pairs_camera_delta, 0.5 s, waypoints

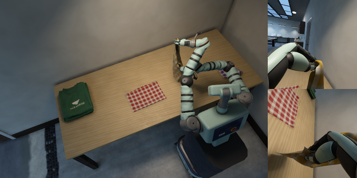R 421 -155 1655, 10 9 99, -97 -20 12, 0, tips 13 30 105, 18 40 105, 4 41 106. L 313 -359 1421, -54 -31 78, 84 -27 47, 0, tips 11 -35 105, 18 -40 105, 4 -39 106. Base. Camera 2394, -9 -50 -86

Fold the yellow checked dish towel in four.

R: position x=+16 y=-18 z=-9 rotation rx=-0.5 ry=-1.8 rz=-0.3 thumb thumb_x=+4 thumb_y=+32 thumb_z=-17 index index_x=-2 index_y=-21 index_z=-12 middle middle_x=+0 middle_y=-12 middle_z=-7 | L: position x=-4 y=+6 z=+1 rotation rx=-3.5 ry=+4.7 rz=+5.5 thumb thumb_x=+6 thumb_y=-33 thumb_z=-18 index index_x=-4 index_y=+22 index_z=-12 middle middle_x=+0 middle_y=+12 middle_z=-8
